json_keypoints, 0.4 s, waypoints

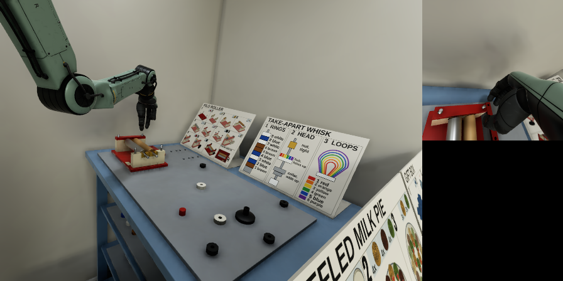R 577 385 149, -1 2 -100, 63 78 1, 34, tips 20 30 149, 31 83 150, 8 83 150, -13 49 80. Base. Camera 123 -541 370, 68 69 -25, 73 -68 13
{"arm": {"points": [578.0, 382.1, 269.1, 559.7, 363.9, 148.9, 593.5, 405.8, 149.4], "thumb": [19.9, 29.9, 148.6], "index": [30.8, 82.8, 150.3], "middle": [7.8, 82.9, 150.3], "ring": [-13.3, 48.7, 79.5]}, "base": [0.0, 0.0, 0.000]}

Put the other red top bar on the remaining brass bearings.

{"arm": {"points": [619.4, 365.9, 230.3, 594.4, 357.8, 110.1, 645.1, 376.4, 110.5], "thumb": [19.6, 29.1, 149.2], "index": [30.8, 82.1, 150.3], "middle": [7.9, 82.2, 150.2], "ring": [-13.2, 48.7, 79.6]}, "base": [0.6, 0.0, 0.000]}
